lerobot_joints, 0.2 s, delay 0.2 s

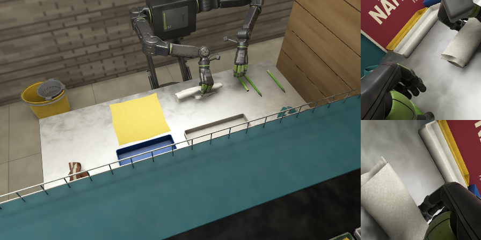R joints 93 5 -103 82 -126 82 -111, 554 13 897, 3 -32 -95, 99 14 -2, 38, tips 18 -1 124, 21 53 125, 4 52 125, -13 52 123, -28 90 109. L joints 112 65 -123 112 -107 30 -151, 512 236 931, 15 -9 -99, -85 49 -17, 36, tips 15 -21 124, 21 -72 126, 4 -73 125, -13 -73 122, -28 -75 109. Torso joints 379. Base. Camera 1711 -509 2164, -61 20 -77, 33 94 -2
{"right_j1.pos": 92.7, "right_j2.pos": 5.2, "right_j3.pos": -102.5, "right_j4.pos": 82.3, "right_j5.pos": -126.1, "right_j6.pos": 82.4, "right_j7.pos": -110.7, "right_grip.pos": 40, "right_thumb_x.pos": 18.2, "right_thumb_y.pos": -0.5, "right_thumb_z.pos": 124.4, "right_index_x.pos": 21.0, "right_index_y.pos": 52.8, "right_index_z.pos": 124.6, "right_middle_x.pos": 4.3, "right_middle_y.pos": 52.3, "right_middle_z.pos": 125.1, "right_ring_x.pos": -13.2, "right_ring_y.pos": 51.5, "right_ring_z.pos": 122.5, "right_little_x.pos": -28.3, "right_little_y.pos": 90.4, "right_little_z.pos": 108.9, "left_j1.pos": 112.3, "left_j2.pos": 64.9, "left_j3.pos": -123.4, "left_j4.pos": 112.5, "left_j5.pos": -107.3, "left_j6.pos": 30.1, "left_j7.pos": -151.5, "left_grip.pos": 38, "left_thumb_x.pos": 15.1, "left_thumb_y.pos": -21.3, "left_thumb_z.pos": 124.2, "left_index_x.pos": 21.0, "left_index_y.pos": -72.0, "left_index_z.pos": 125.5, "left_middle_x.pos": 4.3, "left_middle_y.pos": -72.8, "left_middle_z.pos": 125.0, "left_ring_x.pos": -12.6, "left_ring_y.pos": -72.8, "left_ring_z.pos": 121.6, "left_little_x.pos": -27.6, "left_little_y.pos": -74.9, "left_little_z.pos": 109.1, "t1.pos": 378.9, "forward.pos": 0.0, "left.pos": 0.0, "turn_left.pos": 0.0}

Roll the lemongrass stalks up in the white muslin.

{"right_j1.pos": 92.4, "right_j2.pos": 5.1, "right_j3.pos": -102.6, "right_j4.pos": 83.7, "right_j5.pos": -124.8, "right_j6.pos": 83.8, "right_j7.pos": -110.1, "right_grip.pos": 24, "right_thumb_x.pos": 15.8, "right_thumb_y.pos": 9.8, "right_thumb_z.pos": 125.0, "right_index_x.pos": 20.8, "right_index_y.pos": 50.5, "right_index_z.pos": 123.1, "right_middle_x.pos": 3.7, "right_middle_y.pos": 50.1, "right_middle_z.pos": 123.7, "right_ring_x.pos": -12.5, "right_ring_y.pos": 48.0, "right_ring_z.pos": 121.0, "right_little_x.pos": -27.5, "right_little_y.pos": 90.3, "right_little_z.pos": 109.0, "left_j1.pos": 112.3, "left_j2.pos": 64.9, "left_j3.pos": -123.4, "left_j4.pos": 112.5, "left_j5.pos": -107.3, "left_j6.pos": 30.1, "left_j7.pos": -151.4, "left_grip.pos": 38, "left_thumb_x.pos": 14.5, "left_thumb_y.pos": -20.6, "left_thumb_z.pos": 124.5, "left_index_x.pos": 21.0, "left_index_y.pos": -72.2, "left_index_z.pos": 125.6, "left_middle_x.pos": 4.3, "left_middle_y.pos": -72.9, "left_middle_z.pos": 125.0, "left_ring_x.pos": -12.6, "left_ring_y.pos": -73.0, "left_ring_z.pos": 121.9, "left_little_x.pos": -27.3, "left_little_y.pos": -75.1, "left_little_z.pos": 108.7, "t1.pos": 378.9, "forward.pos": 0.0, "left.pos": 0.0, "turn_left.pos": 0.0}
